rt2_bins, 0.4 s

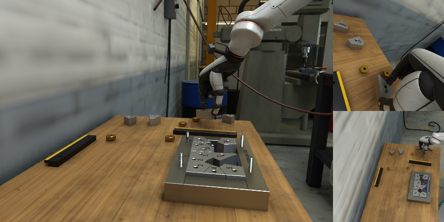R 513 -278 70, 2 -3 -100, 56 -83 3, 18, tips 21 40 177, 22 95 178, 9 64 89, -14 61 79, -31 60 72. Base. Camera 520 618 243, 16 -97 -20, -99 -16 1

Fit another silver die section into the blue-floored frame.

0 121 185 155 128 128 59 249 128 128 128 128 128 128 128 128 128 128 128 128 128 128 128 128 128 128
